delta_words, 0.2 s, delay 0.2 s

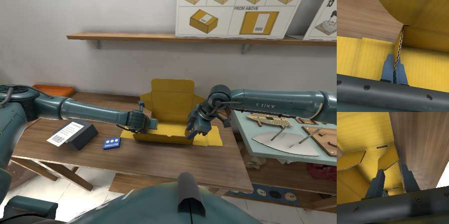R 91 393 304, -31 95 8, -9 6 -99, 36. L -96 455 403, 10 79 60, 99 0 -17, 2. Base. Head 8 42. Camera 473, 0 67 74, 100 0 0

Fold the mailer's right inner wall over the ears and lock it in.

R right 49 up 28 away 11 tipaway 6 ccw 24 tipright 4 close 36 L left 5 down 19 near 2 tipnear 2 tipleft 1 close 2
